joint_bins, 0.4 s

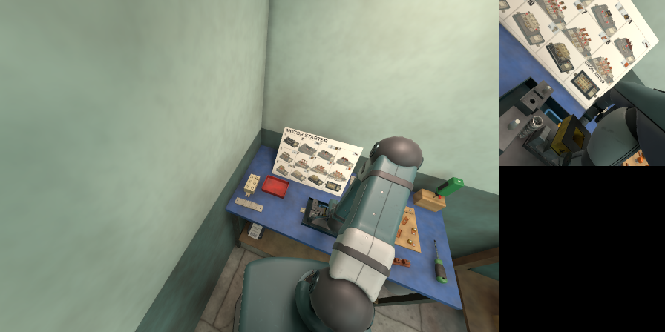R joints 26 62 128 -56 -7, 456 -182 78, 11 -14 -98, 93 -34 15, 26, tips 15 18 124, 15 74 125, 7 45 63. Torso joints 811. Base. Camera 16 180 956, 62 6 -78, 9 -100 0

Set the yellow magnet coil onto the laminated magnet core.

127 137 121 127 127 30 128 128 128 128 128 128 128 128 128 128 128 128 128
